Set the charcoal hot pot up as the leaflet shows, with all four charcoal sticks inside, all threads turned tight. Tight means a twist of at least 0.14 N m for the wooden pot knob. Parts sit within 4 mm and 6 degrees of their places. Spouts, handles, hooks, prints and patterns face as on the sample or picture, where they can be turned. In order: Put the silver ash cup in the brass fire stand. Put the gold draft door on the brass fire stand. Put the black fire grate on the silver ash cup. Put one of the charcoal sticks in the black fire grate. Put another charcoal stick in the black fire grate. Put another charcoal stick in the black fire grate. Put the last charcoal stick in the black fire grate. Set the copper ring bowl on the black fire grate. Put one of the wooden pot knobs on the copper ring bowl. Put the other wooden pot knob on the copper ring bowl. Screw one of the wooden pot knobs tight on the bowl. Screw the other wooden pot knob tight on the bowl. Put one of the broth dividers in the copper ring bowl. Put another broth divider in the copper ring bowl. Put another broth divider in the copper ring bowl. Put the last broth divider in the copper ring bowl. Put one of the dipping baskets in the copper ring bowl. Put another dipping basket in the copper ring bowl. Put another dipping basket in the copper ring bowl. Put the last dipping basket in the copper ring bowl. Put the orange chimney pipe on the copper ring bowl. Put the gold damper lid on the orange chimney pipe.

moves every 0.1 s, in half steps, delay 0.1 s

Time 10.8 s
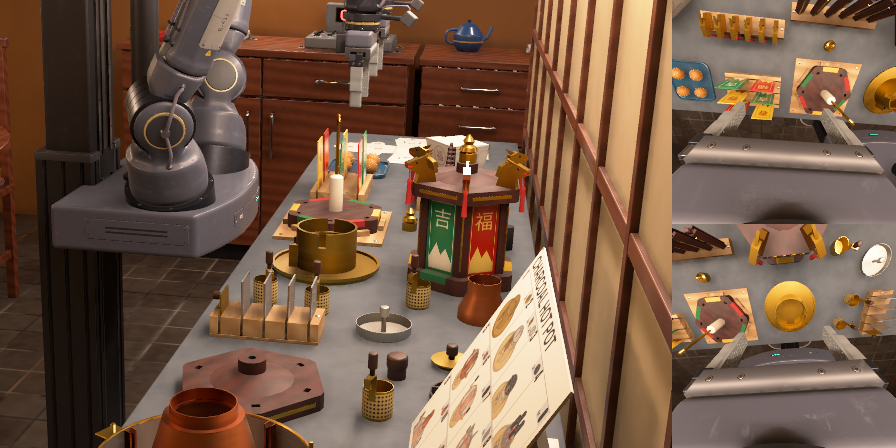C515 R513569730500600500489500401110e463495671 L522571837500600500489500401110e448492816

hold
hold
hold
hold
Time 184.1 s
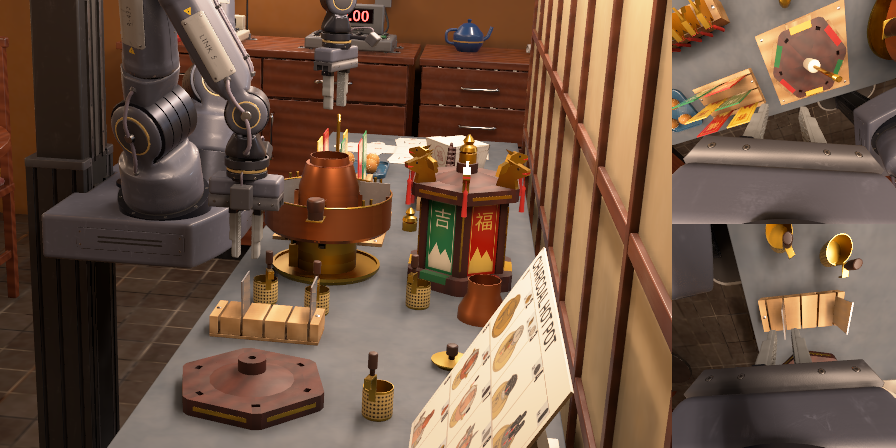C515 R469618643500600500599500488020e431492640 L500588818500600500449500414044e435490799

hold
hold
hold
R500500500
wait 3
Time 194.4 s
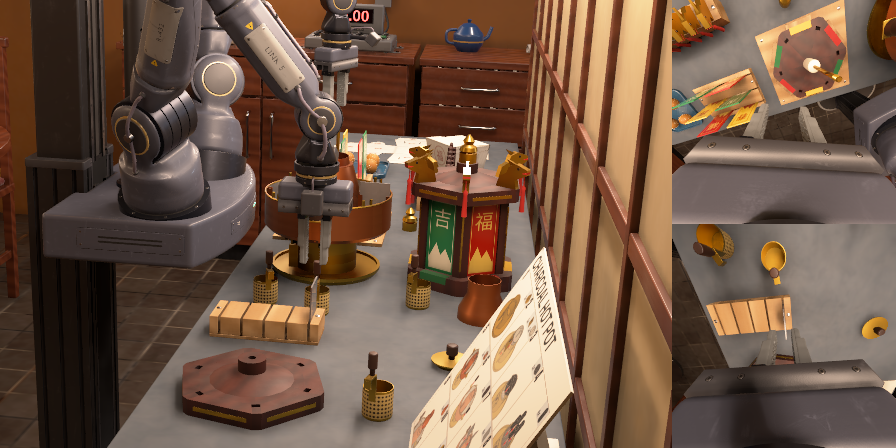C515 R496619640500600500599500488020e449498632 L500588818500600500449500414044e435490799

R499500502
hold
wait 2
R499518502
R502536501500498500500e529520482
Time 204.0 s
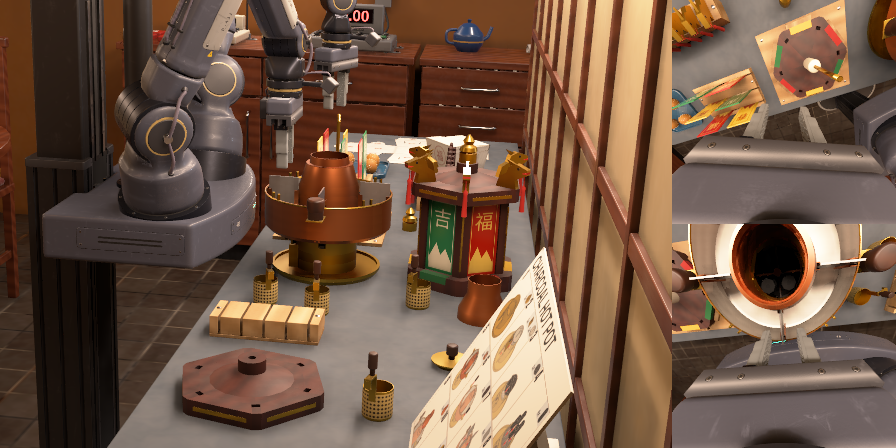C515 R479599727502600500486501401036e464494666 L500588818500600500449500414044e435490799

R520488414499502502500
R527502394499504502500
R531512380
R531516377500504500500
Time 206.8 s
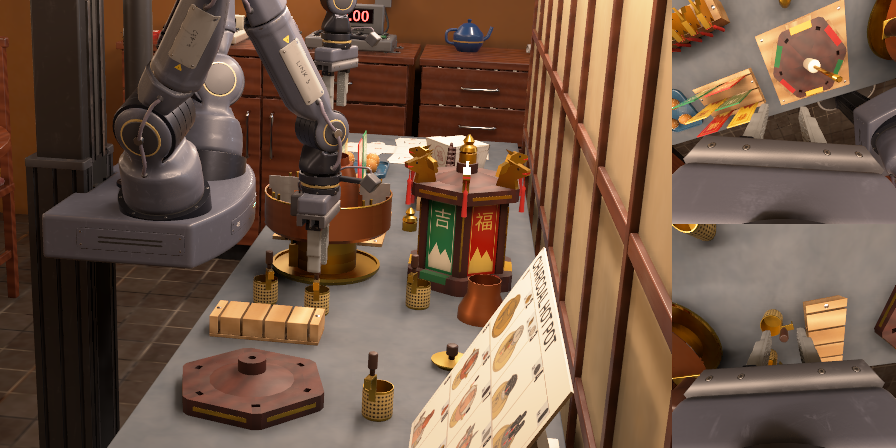C515 R497628660500600500479500402036e464502638 L500588818500600500449500414044e435490799

hold
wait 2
R497498500500500500471
hold
hold
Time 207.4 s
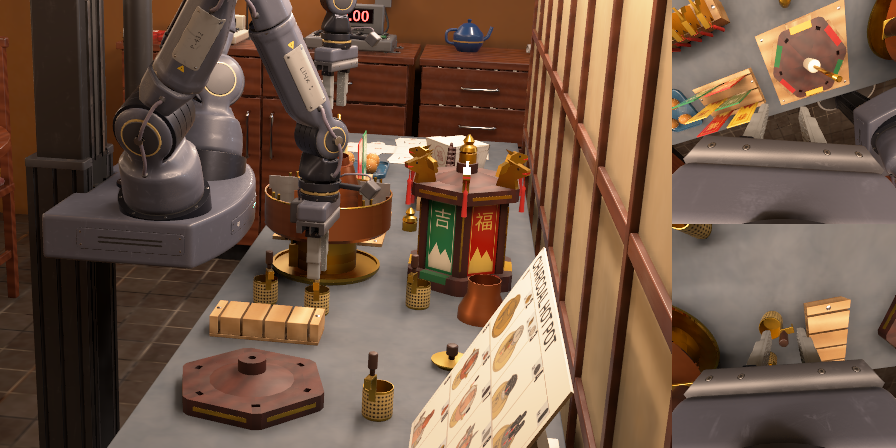C515 R497630660500600500479500402036e467503638 L500588818500600500449500414044e435490799

hold
hold
hold
hold
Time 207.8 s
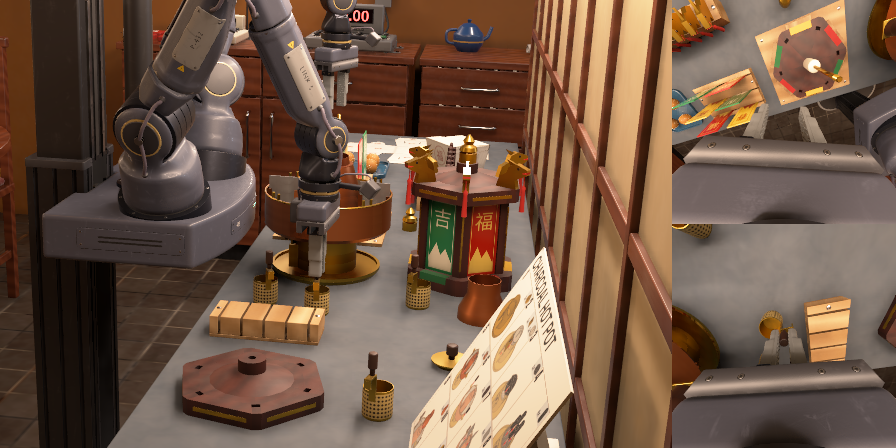C515 R497630660500600500479500402012e467503638 L500588818500600500449500414044e435490799

hold
R500488500
R500466500
R501438506500498500500
R503414512500494500500
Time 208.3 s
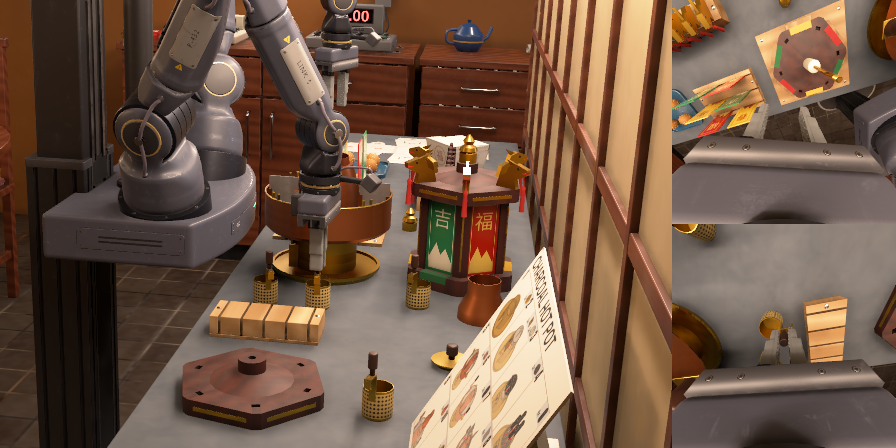C515 R497626660500600500479500402012e464502638 L500588818500600500449500414044e435490799

R510398523500488500500
R514388534500484500500
R517384544500482500500
R518384545500480500500
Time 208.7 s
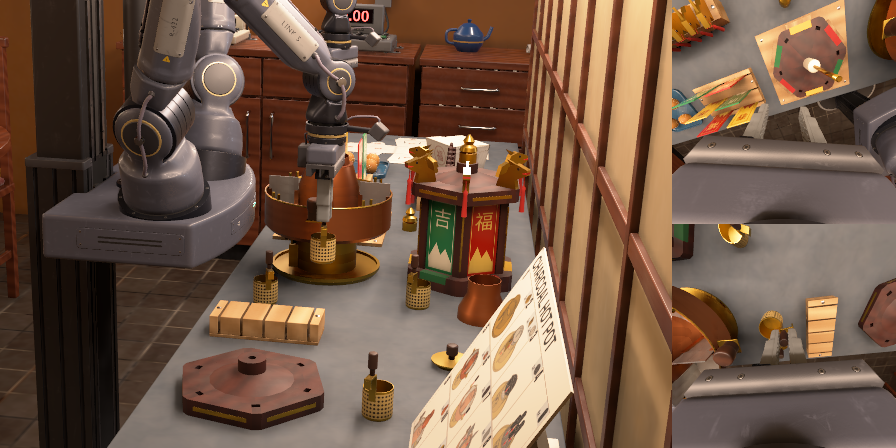C515 R500605666500600499488499401012e449495639 L500588818500600500449500414044e435490799

R518392545502480501500
R518406542502480501500
R520434549500478500500
R526462561501472498500
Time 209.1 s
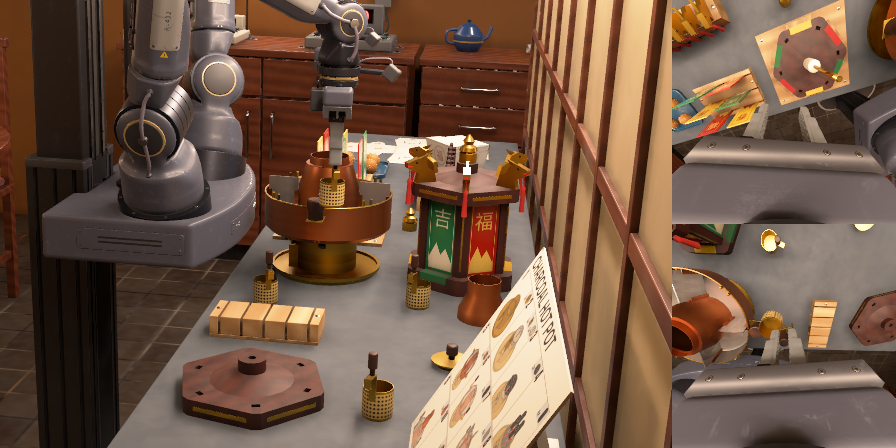C515 R504584675500600500503500400012e441492642 L500588818500600500449500414044e435490799

R533488577500464500500
R541504593500458500500e590520515
R543512595500458500500
R536516584501462498500
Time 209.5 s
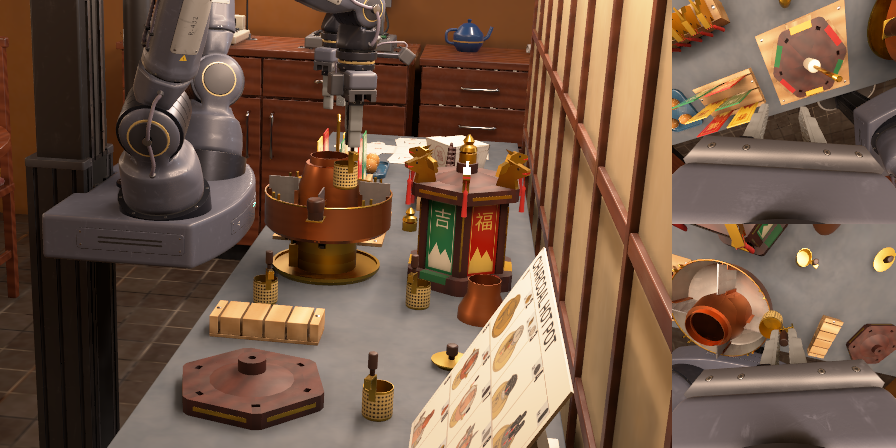C515 R511582692500600499529499404012e453494644 L500588818500600500449500414044e435490799

R525518558501474498500
R513526536501484498500
R506524515501492498500
R501514506
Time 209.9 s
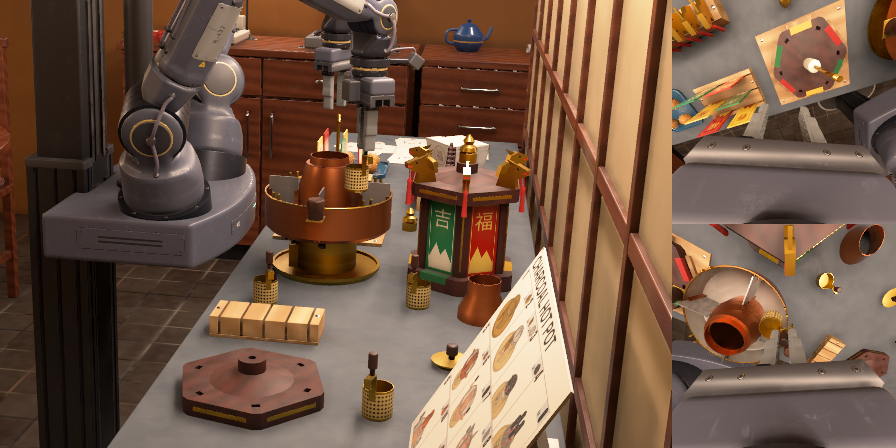C515 R516586703500600499544499410012e467499649 L500588818500600500449500414044e435490799

hold
R498498499500500500500
hold
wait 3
R497508498
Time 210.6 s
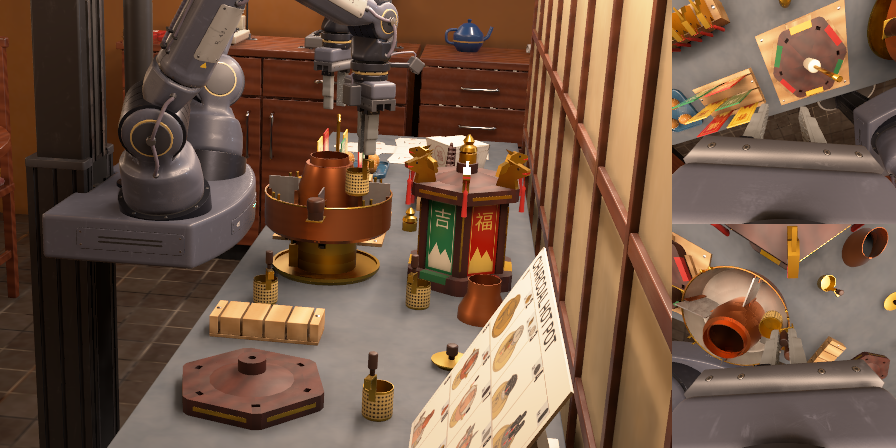C515 R517588703500600500545499411012e468499650 L500588818500600500449500414044e435490799

R497518498501498498500
R500526497
R498530499
R498540499
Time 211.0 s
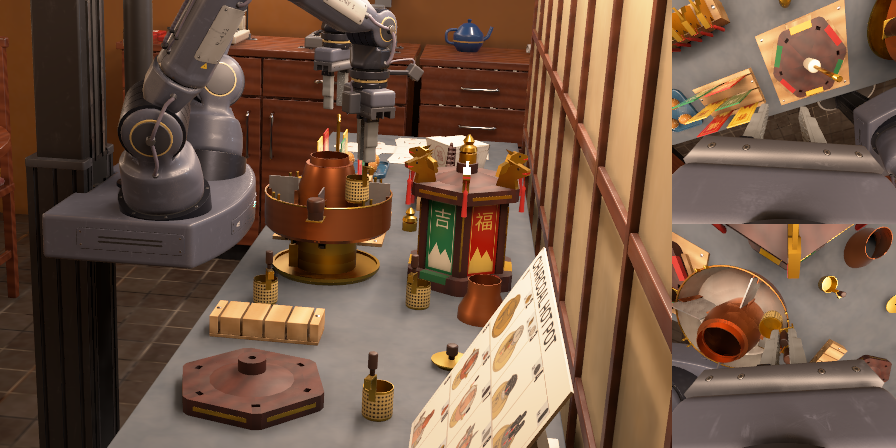C515 R517591703501600500546500411012e469500650 L500588818500600500449500414044e435490799

R497552500
R497558498
R497556498
R498544499
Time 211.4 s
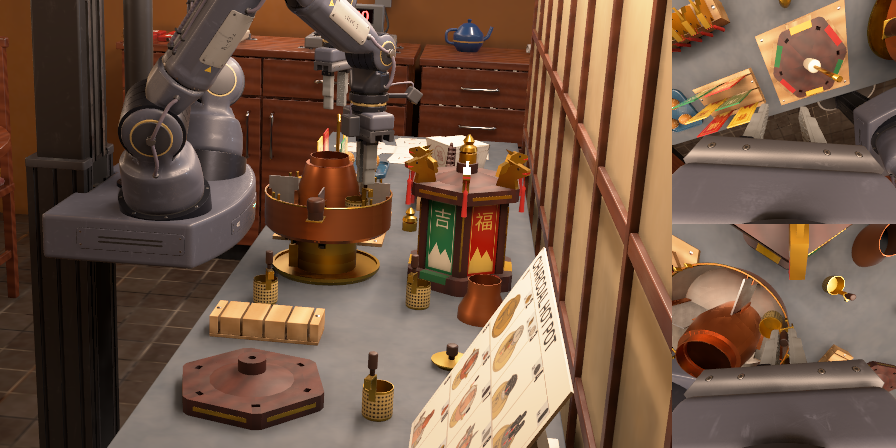C515 R517601703501600500546500411012e474502651 L500588818500600500449500414044e435490799

R498530499
R497514500
hold
hold
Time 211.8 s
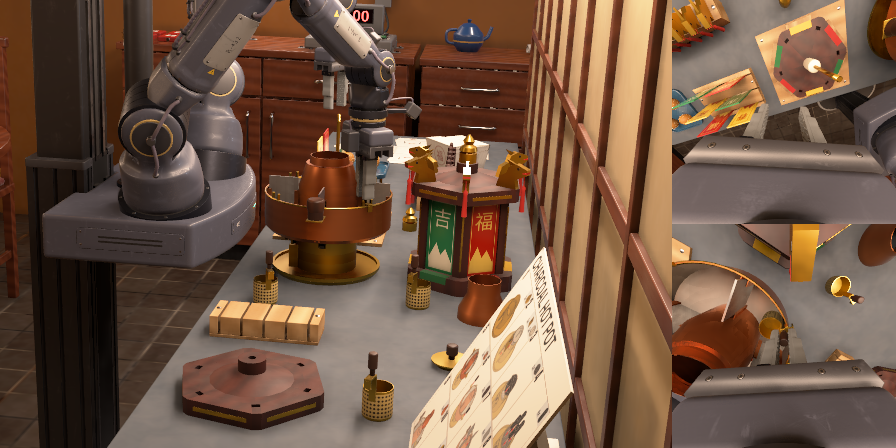C515 R517608703501600500546500411012e477504652 L500588818500600500449500414044e435490799

R498498499
hold
hold
hold
R498498499500500500524
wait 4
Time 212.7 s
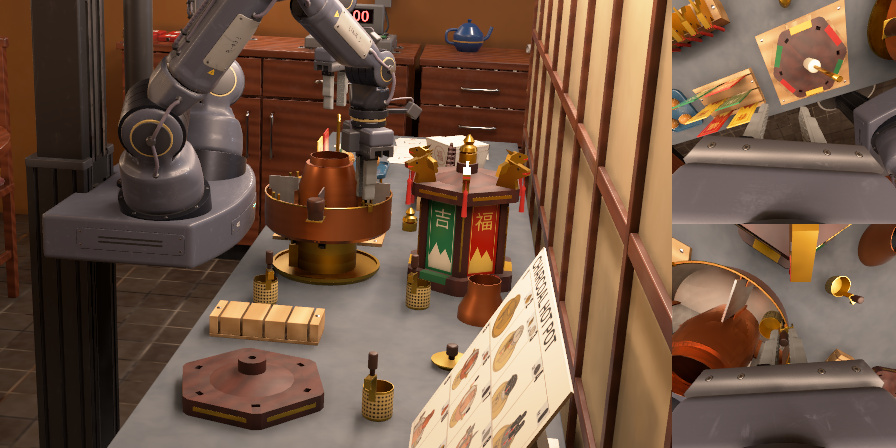C515 R517608703501600500546500411020e477504652 L500588818500600500449500414044e435490799

hold
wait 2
R497492500
R496472499
R497450498
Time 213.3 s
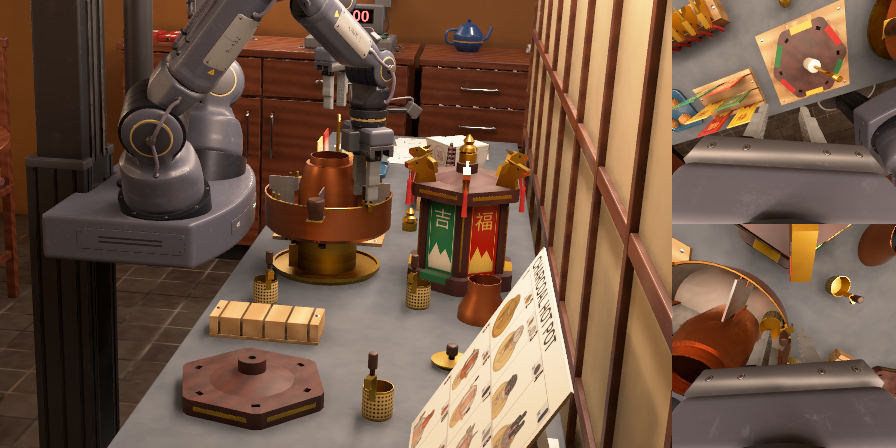C515 R517608703501600500546500411036e477504652 L500588818500600500449500414044e435490799

R498434493
R499438482
R499458459
R501480434
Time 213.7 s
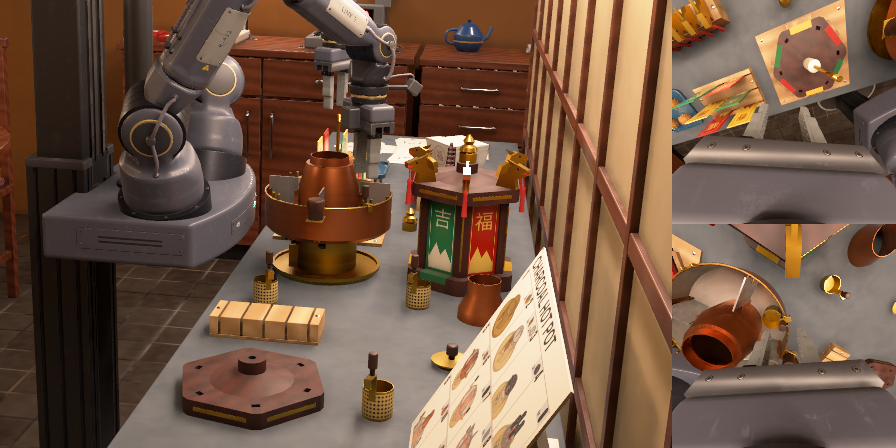C515 R517596702501600500546500411036e470501650 L500588818500600500449500414044e435490799

R500502413
R499514395
R500518380
R501518373
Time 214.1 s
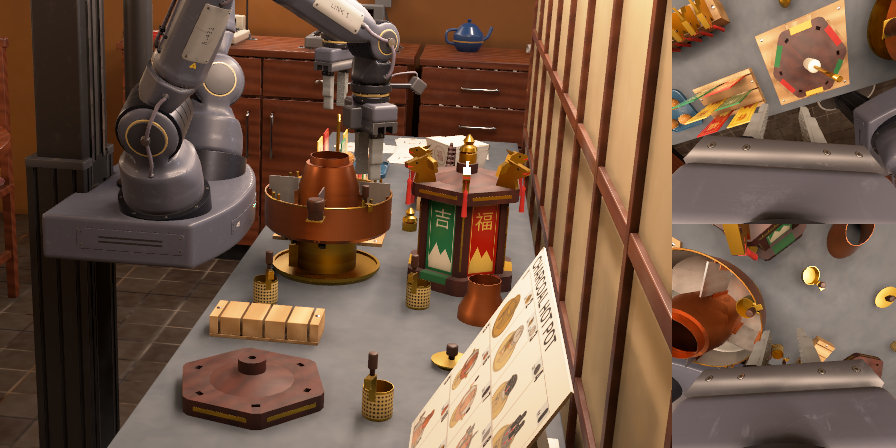C515 R517595685501600500546500411036e463499643 L500588818500600500449500414044e435490799

R500520370500502500500
R500520370
R502520369
R500520370e484514465
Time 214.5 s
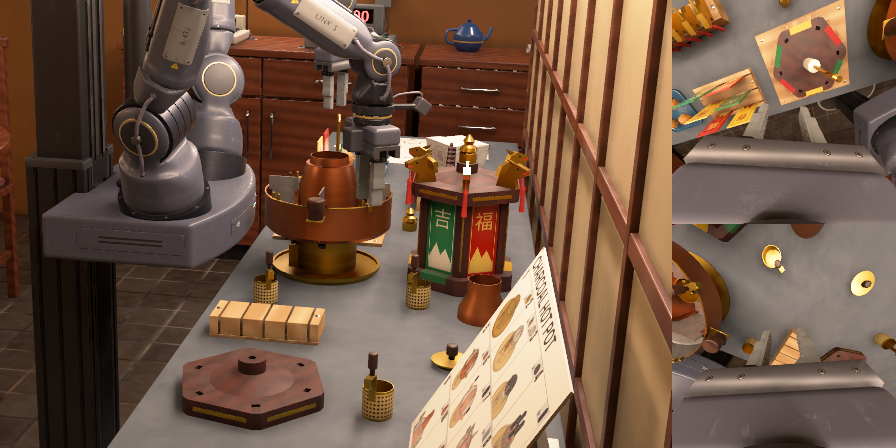C515 R518599659501600501545500411036e455499635 L500588818500600500449500414044e435490799

R500518370
R500518370
R501520373
R500520370499502502500
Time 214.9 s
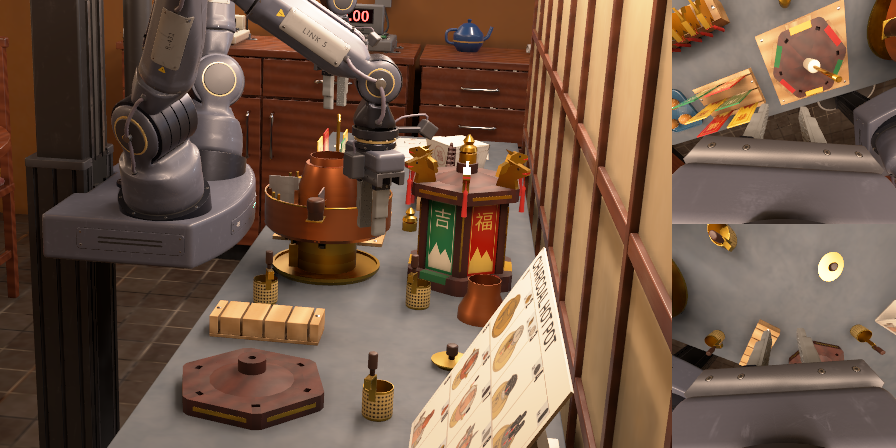C515 R518603632500600501545500411036e453502628 L500588818500600500449500414044e435490799

R500518370
R500520370
R501520373
R502520372
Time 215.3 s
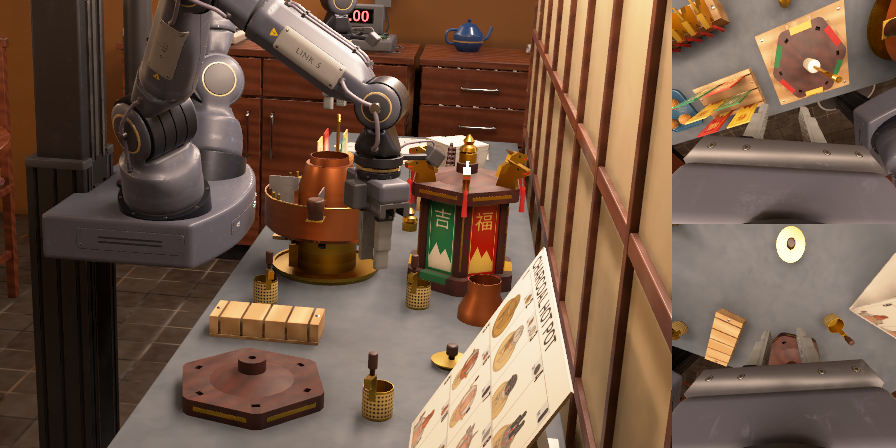C515 R519608605500600501545501411036e454508621 L500588818500600500449500414044e435490799

R502518372498502499500
R502518382
R500514400e513554461
R499514423e510548467
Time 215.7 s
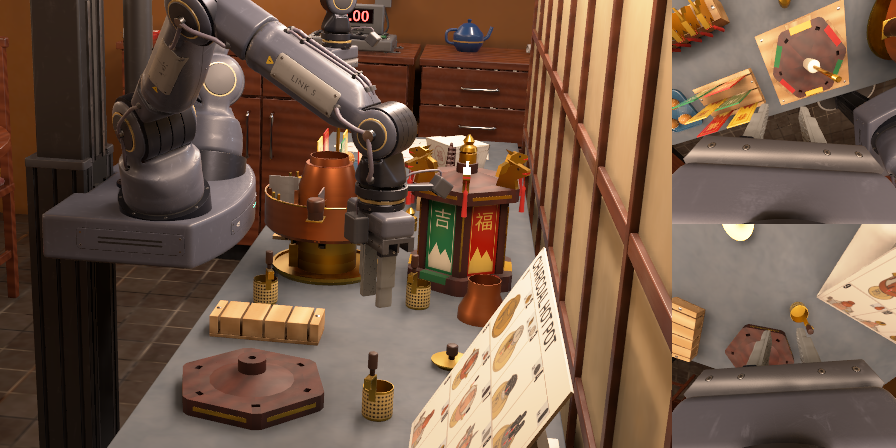C515 R520612579500600501544501410036e458519612 L500588818500600500449500414044e435490799

R500520452
R501522476
R499514492
hold
